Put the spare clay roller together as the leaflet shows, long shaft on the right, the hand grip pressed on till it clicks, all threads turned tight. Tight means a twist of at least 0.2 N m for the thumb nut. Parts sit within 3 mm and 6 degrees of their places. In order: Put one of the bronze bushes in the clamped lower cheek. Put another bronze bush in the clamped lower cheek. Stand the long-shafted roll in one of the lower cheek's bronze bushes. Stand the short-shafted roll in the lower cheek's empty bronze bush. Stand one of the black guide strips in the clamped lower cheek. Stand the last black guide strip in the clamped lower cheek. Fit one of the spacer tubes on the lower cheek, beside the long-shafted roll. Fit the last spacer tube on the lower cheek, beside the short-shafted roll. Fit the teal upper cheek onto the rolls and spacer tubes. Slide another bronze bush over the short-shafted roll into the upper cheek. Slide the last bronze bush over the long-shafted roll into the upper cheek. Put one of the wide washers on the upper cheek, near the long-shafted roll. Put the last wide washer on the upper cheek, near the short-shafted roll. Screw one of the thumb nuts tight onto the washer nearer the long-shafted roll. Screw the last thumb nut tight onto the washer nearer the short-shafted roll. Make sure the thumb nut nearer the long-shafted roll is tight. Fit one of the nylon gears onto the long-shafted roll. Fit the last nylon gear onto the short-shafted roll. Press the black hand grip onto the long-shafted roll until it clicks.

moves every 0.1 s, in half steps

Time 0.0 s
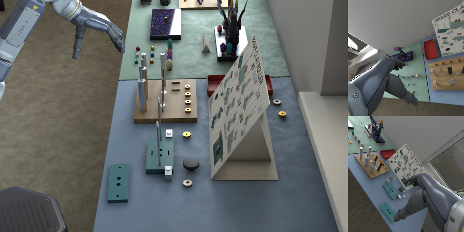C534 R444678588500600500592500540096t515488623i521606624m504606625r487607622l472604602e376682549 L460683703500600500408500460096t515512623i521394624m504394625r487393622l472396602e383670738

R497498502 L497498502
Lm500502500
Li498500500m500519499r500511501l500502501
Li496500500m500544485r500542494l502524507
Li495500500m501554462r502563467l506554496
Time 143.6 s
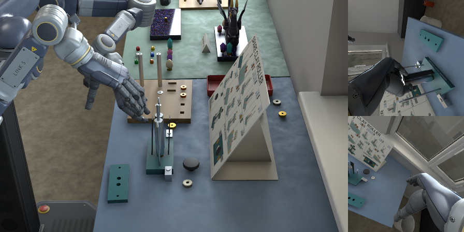C534 R462678522500600500600500499096t515488623i521606624m504606625r487607622l472604602e384683513 L472738600570571496505501600014t515474624i515432625m506457574r490460566l479461559e465700701

hold
L500498500
hold
hold
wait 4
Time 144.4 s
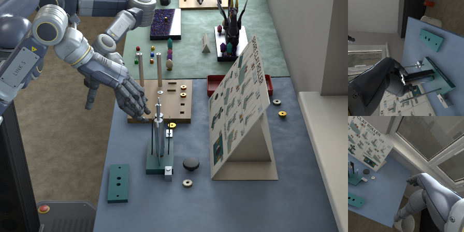C534 R462678522500600500600500499096t515488623i521606624m504606625r487607622l472604602e384683513 L472738599570571496505501600014t515474624i515432625m506457574r490460566l479461559e466699701

L499500494
L499500484
L502498480499500503500
L506498482
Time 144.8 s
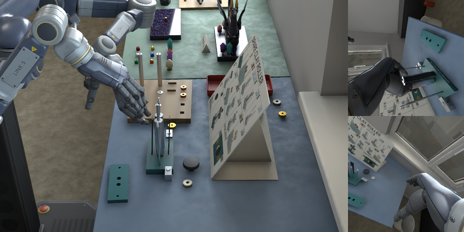C534 R462678522500600500600500499096t515488623i521606624m504606625r487607622l472604602e384683513 L473738596569572496505501600014t515474624i515432625m506457574r490460566l479461559e466700698

L511498491500500504500
L512498500499500506500
L514498503499500506500
L511500503
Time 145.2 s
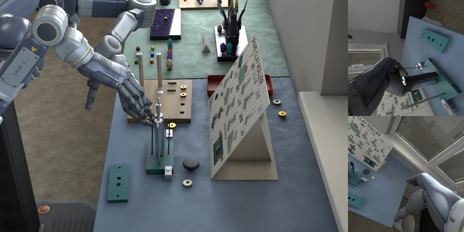C534 R462678522500600500600500499096t515488623i521606624m504606625r487607622l472604602e384683513 L476738595567574496505501600014t515474624i515432625m506457574r490460566l479461559e466699698

hold
L501500502500500500500
hold
hold
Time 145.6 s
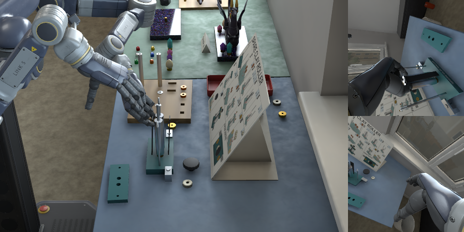C534 R462678522500600500600500499096t515488623i521606624m504606625r487607622l472604602e384683513 L477738595566575496505501600014t515474624i515432625m506457574r490460566l479461559e466699698

hold
L497498502t500495500i500505500
hold
Lt500499500i500501500
Lt501495499i501505499m500500499r500499499l500500499
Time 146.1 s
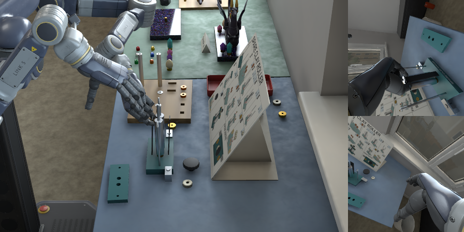C534 R462678522500600500600500499096t515488623i521606624m504606625r487607622l472604602e384683513 L477738595566575496505501600010t515471624i515435625m506457574r490460566l479461559e466699698

Lm500500497r500499498l500500498
Lt500496499r500500497l501500497
Lm500500497r500500497
Lm500500497l501499498
Lr500499498
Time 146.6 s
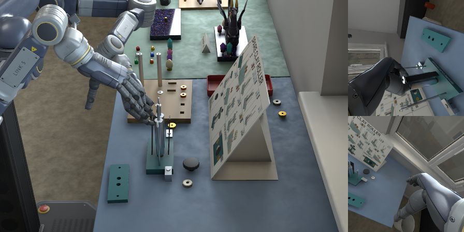C534 R462678522500600500600500499096t515488623i521606624m504606625r487607622l472604602e384683513 L477738595566575496505501600007t515469624i516437625m506457569r490460562l479460556e466699698

Ll500499499
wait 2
L495500503
L492500502501500497500
L489500502500500496500
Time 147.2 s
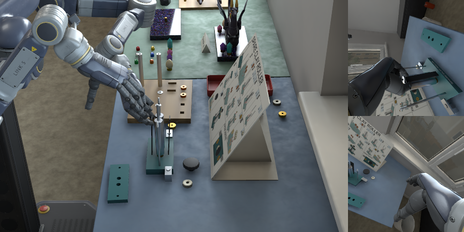C534 R462678522500600500600500499096t515488623i521606624m504606625r487607622l472604602e384683513 L476738595567574496505501600007t515469624i516437625m506457569r490459561l479460555e466699698

L487500501500500496500
L487498501500500496500
L489498502500500496500
L492500502
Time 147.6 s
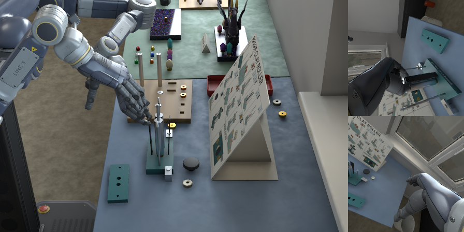C534 R462678522500600500600500499096t515488623i521606624m504606625r487607622l472604602e384683513 L474738595569572496505501600007t515469624i516437625m506457569r490459561l479460555e466700697

L494500501
Le501492494
Lt500499500i500501500
Lt501500500i500501500
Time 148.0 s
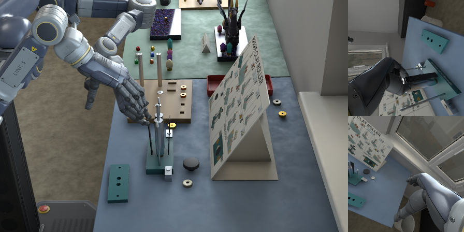C534 R462678522500600500600500499096t515488623i521606624m504606625r487607622l472604602e384683513 L473738595569572496505501600007t515469624i516437625m506457569r490459561l479460555e466699697

Lt500502500i500499500
Lt500503500i500497500
hold
Lt500502500i500497500m500500501r500500501l500500501
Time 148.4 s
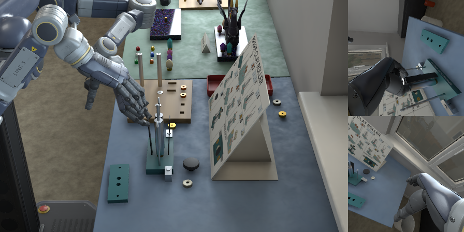C534 R462678522500600500600500499096t515488623i521606624m504606625r487607622l472604602e384683513 L473738595569572496505501600012t515472624i516434625m506457569r490459561l479460555e466699697

Lm500500502r500500502l500500502
Lt500501500i499499500m500501503l500501503
Lt500501500i499499500m500500502r500500502
Lm500500502r500500502l501501502
Lt500501500m500500502r500500502
Lm500500502r500500502
Lm500499502l500500501
L492498502r500501501
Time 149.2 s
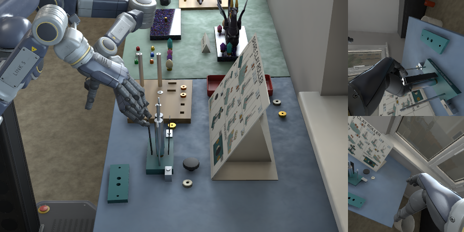C534 R462678522500600500600500499096t515488623i521606624m504606625r487607622l472604602e384683513 L473738595569572496505501600015t515474624i515432625m507457574r490459566l479461559e466699697

L485498502
L481498507
L484500517
L493500523
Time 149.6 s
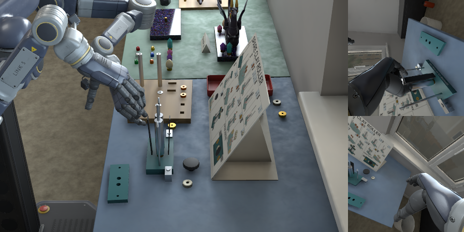C534 R462678522500600500600500499096t515488623i521606624m504606625r487607622l472604602e384683513 L470738597569572495505501600015t515474624i515432625m507456574r490460566l479461560e466700697

L499498524
L503498517
L505500509
L506500501
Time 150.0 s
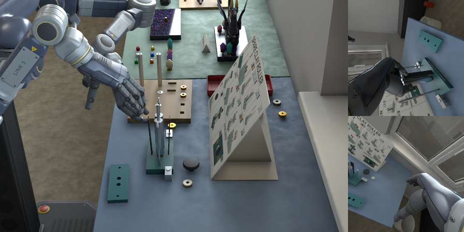C534 R462678522500600500600500499096t515488623i521606624m504606625r487607622l472604602e384683513 L471738600569572495505501600015t515474624i515432625m507456574r490460566l479461560e465700701

L506498501
hold
hold
hold
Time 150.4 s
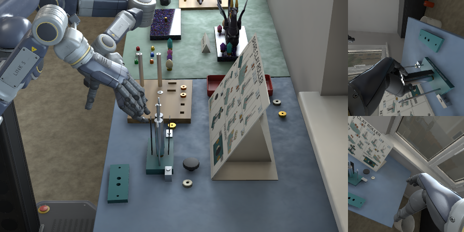C534 R462678522500600500600500499096t515488623i521606624m504606625r487607622l472604602e384683513 L472738600569572495505501600015t515474624i515432625m507456574r490460566l479461560e465700701

hold
hold
hold
hold
L499500491
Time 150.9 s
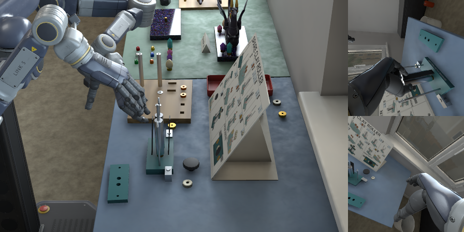C534 R462678522500600500600500499096t515488623i521606624m504606625r487607622l472604602e384683513 L472738600569572496505501600015t515474624i515432625m507456574r490460566l479461560e465700701

L500498481
L501498478
L506498482501500502500
L511498491500500504500
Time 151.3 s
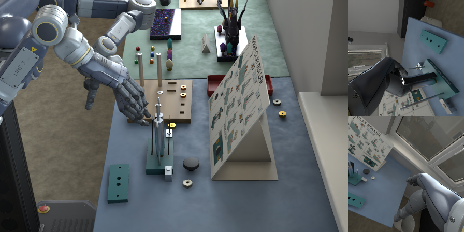C534 R462678522500600500600500499096t515488623i521606624m504606625r487607622l472604602e384683513 L473738595569572496505501600015t515474624i515432625m507456574r490460566l479461560e466700697

L513496499499500506500
L515498502499500506500e501490506
L511498503
L504498502
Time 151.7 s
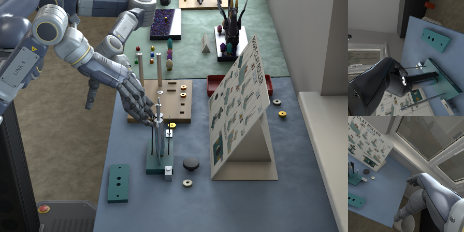C534 R462678522500600500600500499096t515488623i521606624m504606625r487607622l472604602e384683513 L476738595566575496505501600015t515474624i515432625m507456574r490460566l479461560e466698698

L501498502
hold
hold
hold
Lt500496500i500505500
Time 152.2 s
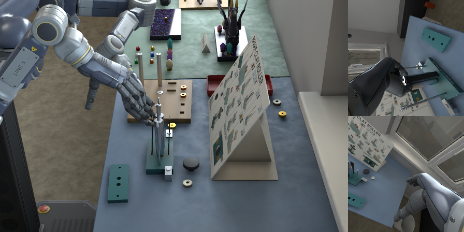C534 R462678522500600500600500499096t515488623i521606624m504606625r487607622l472604602e384683513 L477738595566575496505501600015t515474624i515432625m507456574r490460566l479461560e466698698

hold
Lt500496500
Li500504499m500500499
Lt501496499i501506498m500500497r500500498l500500498
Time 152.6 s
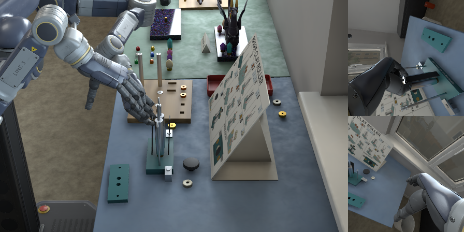C534 R462678522500600500600500499096t515488623i521606624m504606625r487607622l472604602e384683513 L477738595566575496505501600009t515470624i515437625m507456574r490460566l479461560e466698698

Li501505499r500500497l501500497
Lt500496499m500500497r500500497
Lm500500497r500500497l501499498
Li500503499r500499498l500499498
Lm500500498
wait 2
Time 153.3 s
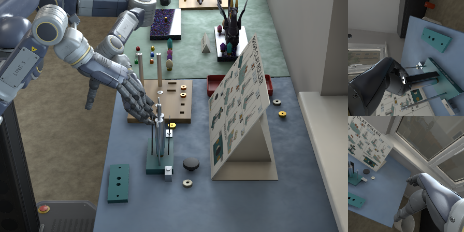C534 R462678522500600500600500499096t515488623i521606624m504606625r487607622l472604602e384683513 L477738595566575496505501600008t515470624i515438625m507456569r490459561l479460555e466698698

L495500503
L492500502499500498500
L489500502499500494500
L488500500499500491500
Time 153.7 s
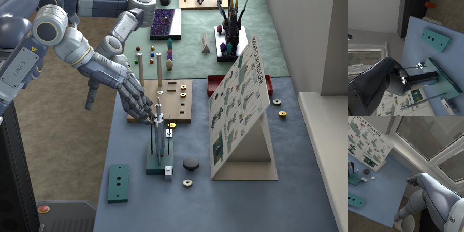C534 R462678522500600500600500499096t515488623i521606624m504606625r487607622l472604602e384683513 L476738595568573495505502600008t515470624i515438625m507456568r490459561l479460555e466699698

L487500501500500493500
L488500503500500493500
L488500503499500491500
L488500503499500491500
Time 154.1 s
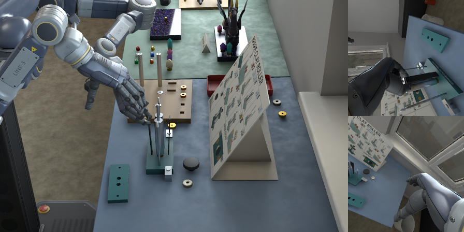C534 R462678522500600500600500499096t515488623i521606624m504606625r487607622l472604602e384683513 L474738595572569495505502600008t515470624i515438625m507456568r490459561l479460555e466700696

L489500502500500493500
L491500501
L496500500501500497500
hold
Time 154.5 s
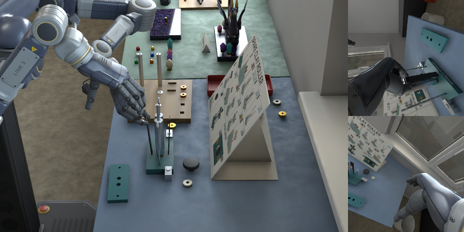C534 R462678522500600500600500499096t515488623i521606624m504606625r487607622l472604602e384683513 L472738595575566495505501600008t515470624i515438625m507456568r490459561l479460555e466701695

hold
hold
hold
L497498502
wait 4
L501498502499500503500
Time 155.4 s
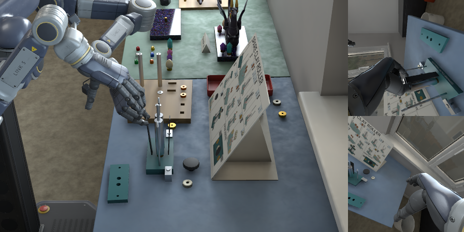C534 R462678522500600500600500499096t515488623i521606624m504606625r487607622l472604602e384683513 L472738595575566495505501600008t515470624i515438625m507456568r490459561l479460555e466701695

L504498502500500504500t501497500i500502500
L508498502500500507500
L508496502500500507500
L508496502500500507500t501497499i500504499
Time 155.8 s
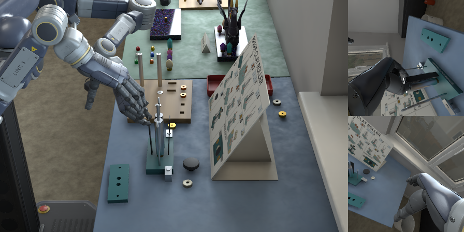C534 R462678522500600500600500499096t515488623i521606624m504606625r487607622l472604602e384683513 L474738595571570496505501600008t515470624i515437626m507456568r490459561l479460555e466700696

L508498502500500507500i500503499m500500501
Lt501498499r500500501l500500501
L502498503m500500502
L499498503t500497499
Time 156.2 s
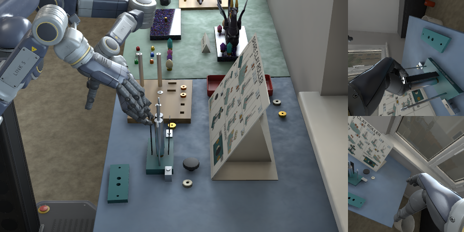C534 R462678522500600500600500499096t515488623i521606624m504606625r487607622l472604602e384683513 L475738595569572496505501600008t516470624i515438625m507456570r490459562l479460556e466700697

Lt500496499i500503499
Lt500497500
Lt500499500i500501500
Lt500501500i500499500
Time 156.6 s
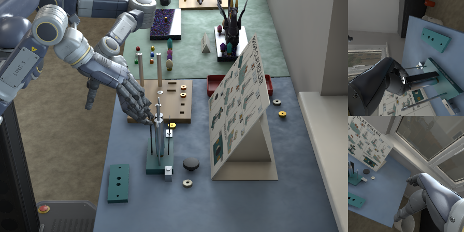C534 R462678522500600500600500499096t515488623i521606624m504606625r487607622l472604602e384683513 L475738595569572496505501600008t515470624i515437625m507456570r490459562l478460556e466700697

Lt500502500i500498500
Lt500504500i500497500
Li500497500
Lt500502500i500497500m500500501r500500501l500500501
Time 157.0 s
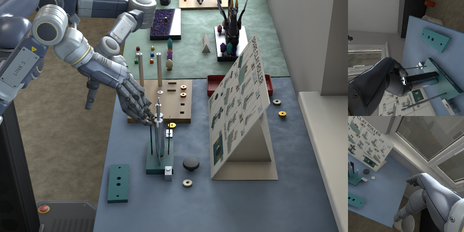C534 R462678522500600500600500499096t515488623i521606624m504606625r487607622l472604602e384683513 L475738595569572496505501600014t515474624i515434625m507456570r490459562l478460556e466700697

Lm500500502r500500502l500500502
Ll500501502
Lm499500502r500500502l501501502
Lr500500502
Lm500500502
Lm500500501
hold
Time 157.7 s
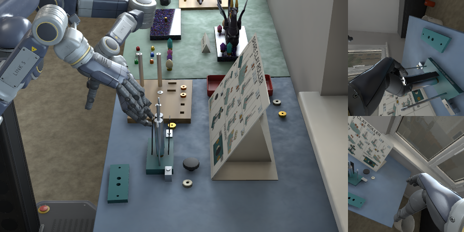C534 R462678522500600500600500499096t515488623i521606624m504606625r487607622l472604602e384683513 L475738595569572496505501600015t515474624i515432625m506456574r490460566l479461559e466700697

L498490501
L498482504e503482498
L499476506
L500476507
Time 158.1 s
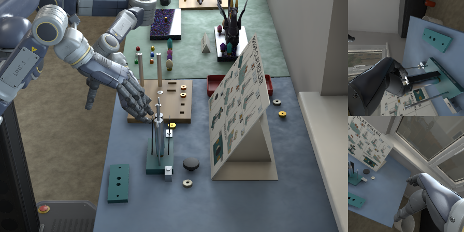C534 R462678522500600500600500499096t515488623i521606624m504606625r487607622l472604602e384683513 L475735595569572496505501600015t515474624i515432625m506456574r490460566l479461559e466697698

L503482517
L506492525
L505500523
L501506516
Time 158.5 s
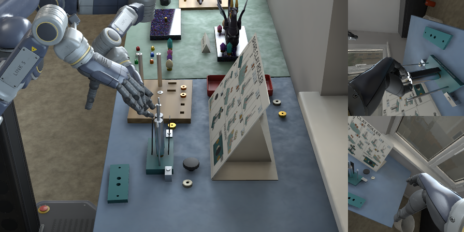C534 R462678522500600500600500499096t515488623i521606624m504606625r487607622l472604602e384683513 L476733599569572495505501600015t515474624i515432625m506456574r490460566l479461559e466696702

L501504509
hold
hold
hold
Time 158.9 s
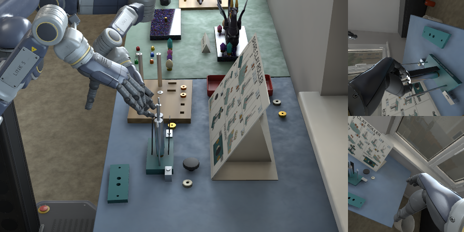C534 R462678522500600500600500499096t515488623i521606624m504606625r487607622l472604602e384683513 L477733600569572496505501600015t515474624i515432625m506456574r490460566l479461559e466696703

hold
hold
L497502502
L497504502
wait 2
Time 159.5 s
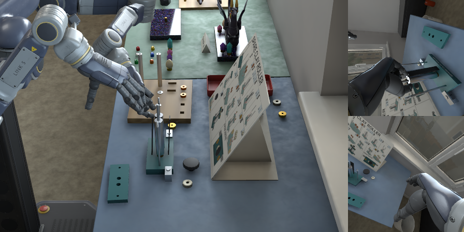C534 R462678522500600500600500499096t515488623i521606624m504606625r487607622l472604602e384683513 L477734600569572496505501600015t515474624i515432625m506456574r490460566l479461559e466697703

L499500503
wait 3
L497500502
hold
L498500501
L498500501
hold
hold
L497500502i499499500
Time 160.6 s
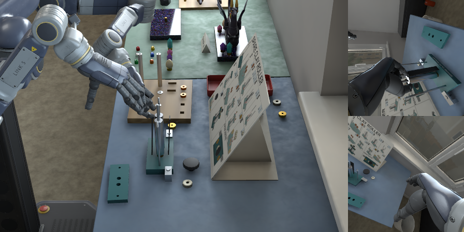C534 R462678522500600500600500499096t515488623i521606624m504606625r487607622l472604602e384683513 L477734600569572496505501600015t515474624i515433625m506456574r490460566l479461559e466697703

L495500503
L494500501
L494498501
L492498502
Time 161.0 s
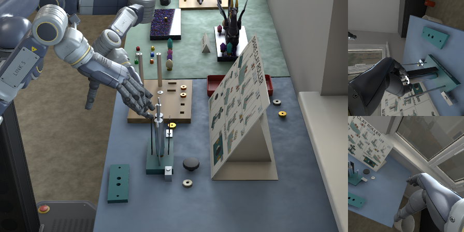C534 R462678522500600500600500499096t515488623i521606624m504606625r487607622l472604602e384683513 L476735600569572496505501600015t515474624i515432625m506456574r490460566l479461559e466697703

L492498502
L494500501
L494500501
Li500501500
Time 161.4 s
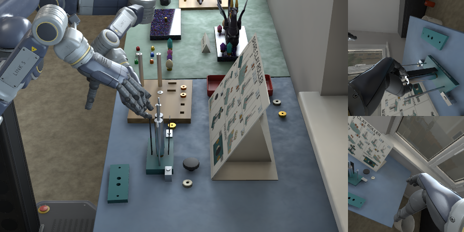C534 R462678522500600500600500499096t515488623i521606624m504606625r487607622l472604602e384683513 L475735600569572495505501600015t515474624i515432625m506456574r490460566l479461559e466698702

hold
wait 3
L498498504i501500500
hold
hold
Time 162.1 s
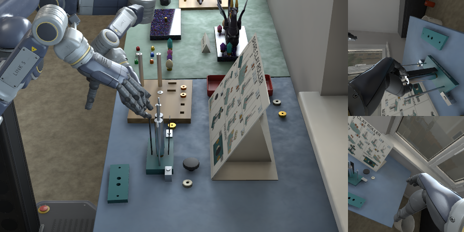C534 R462678522500600500600500499096t515488623i521606624m504606625r487607622l472604602e384683513 L475734600569572495505501600015t515474624i516432625m506456574r490460566l479461559e466698702

L498498501
hold
L498496501
Li499500500
L498496504
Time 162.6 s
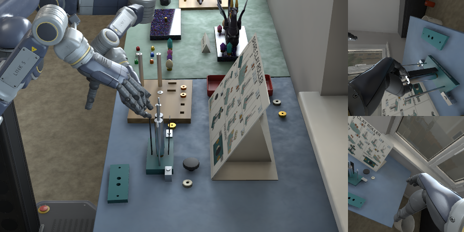C534 R462678522500600500600500499096t515488623i521606624m504606625r487607622l472604602e384683513 L475734600569572496505501600015t515474624i515432625m506456574r490460566l479461559e466697702

L498496504
L498494501
L498494501
hold
